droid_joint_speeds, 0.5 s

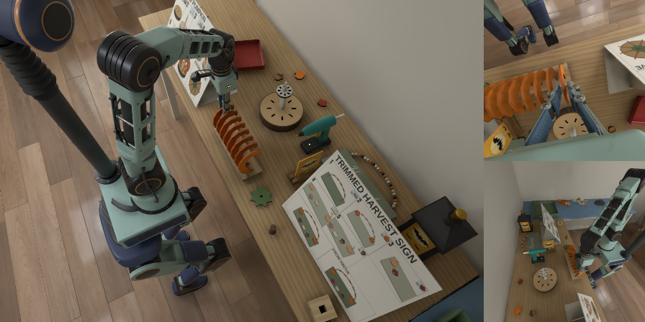R joints 0 8 31 120 -6 53 -145, 363 183 149, 0 0 -100, 1 100 0, 18. Torso joints 284. Base. Camera 88 -495 1061, 22 43 -87, 89 -45 0

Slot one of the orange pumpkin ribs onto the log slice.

[0.00, 0.00, 0.00, 0.00, 0.00, 0.00, 0.00, 1.00, 0.000, 0.000, 0.000, 0.000]
